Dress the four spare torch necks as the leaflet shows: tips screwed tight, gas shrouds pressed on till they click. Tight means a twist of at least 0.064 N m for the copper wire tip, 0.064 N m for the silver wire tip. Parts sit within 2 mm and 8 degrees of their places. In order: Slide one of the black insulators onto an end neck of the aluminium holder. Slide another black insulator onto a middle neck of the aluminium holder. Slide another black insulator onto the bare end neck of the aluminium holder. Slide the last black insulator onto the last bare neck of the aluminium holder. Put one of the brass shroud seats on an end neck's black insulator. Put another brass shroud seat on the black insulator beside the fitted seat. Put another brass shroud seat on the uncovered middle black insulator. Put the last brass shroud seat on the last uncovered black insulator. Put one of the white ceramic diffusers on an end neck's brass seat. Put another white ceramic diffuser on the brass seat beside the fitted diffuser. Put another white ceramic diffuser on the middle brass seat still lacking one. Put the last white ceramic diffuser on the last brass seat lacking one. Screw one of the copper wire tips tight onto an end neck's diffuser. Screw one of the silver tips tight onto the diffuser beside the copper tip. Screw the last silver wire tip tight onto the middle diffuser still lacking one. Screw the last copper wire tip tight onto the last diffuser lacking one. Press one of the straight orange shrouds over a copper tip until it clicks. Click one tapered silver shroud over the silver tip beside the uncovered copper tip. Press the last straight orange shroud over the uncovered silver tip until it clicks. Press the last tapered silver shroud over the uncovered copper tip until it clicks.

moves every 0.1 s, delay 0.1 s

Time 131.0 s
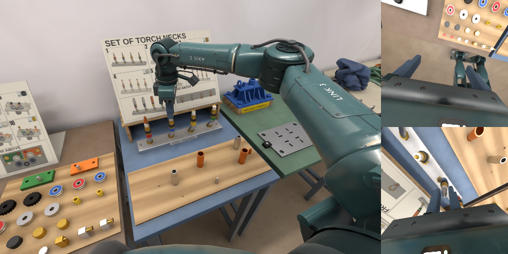C541 R479594369500600499522499403020e544535332 L384565255500600500591500541110e373517181 E476541

R500500500500441500500
R500500500500441500500e500500500
R500500500500441500500
R500500500500445500480
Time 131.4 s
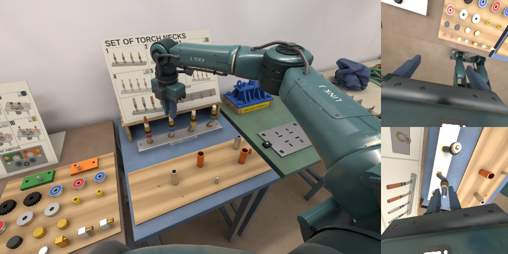C541 R479594369500600500590500456020e544535332 L384565255500600500591500541110e373517181 E476541

R501500500500466500500
R500500500500488500500
hold
R500500500500504500500
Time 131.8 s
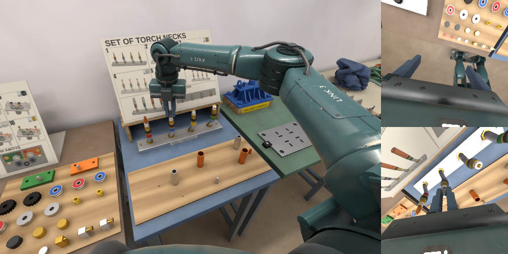C541 R479594369500600500600500497011e544536332 L384565255500600500591500541110e373517181 E476541

R500500500500525500500
R500500500500547500500
R500500500500557500500
R501500500500559500500e499494500
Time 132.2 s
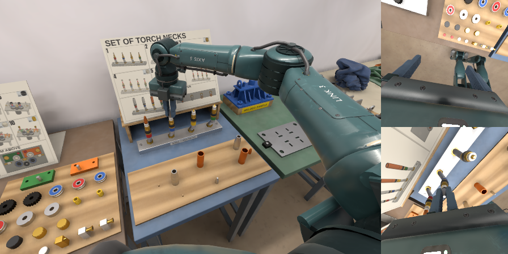C541 R479594369500600500587500451011e544535332 L384565255500600500591500541110e373517181 E476541

R501500500500559500500
R501500500500559500500
R500500500500559500500
R500500500500560500500
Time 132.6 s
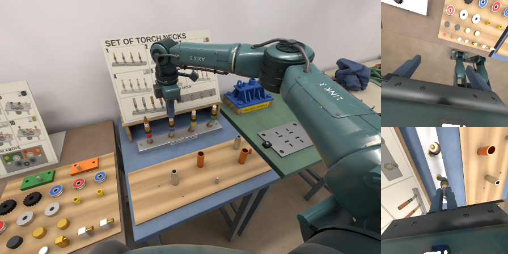C541 R479594369500600500528500404011e544534332 L384565255500600500591500541110e373517181 E476541

R501500500500560500500
R501500500500559500500
R501500500500559500500
R500500500500559500500
